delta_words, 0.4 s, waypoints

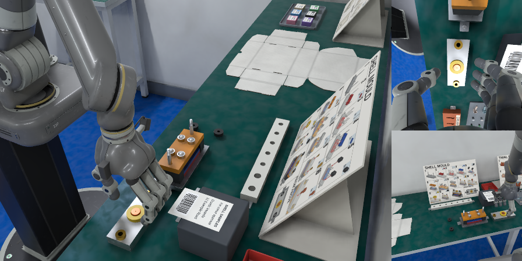R -161 596 535, -1 100 1, 90 1 -43, 76, tips 0 -51 176, 30 48 178, 0 48 178, -30 48 178. Camera 670, -3 61 79, 100 5 0

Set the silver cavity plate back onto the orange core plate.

R down 9 tipaway 0 close 1t500502500i500499500m500499500r500499500
